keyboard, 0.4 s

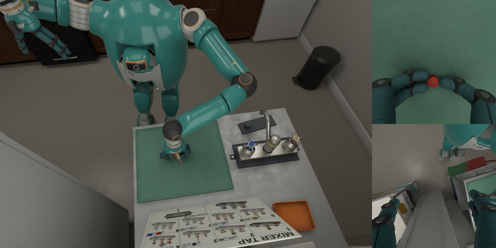R -484 488 572, 0 100 0, 99 0 -13, 126, tips 0 -75 146, 12 74 147, -12 74 147. L -55 870 343, -1 100 -1, -96 -1 -27, 18, tips 0 18 129, 12 -17 130, -12 -18 130. Base. Camera 877, -1 86 50, 100 1 0

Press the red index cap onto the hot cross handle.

L> x9 thumb 0 -3 0 index 0 6 0 middle 0 5 0
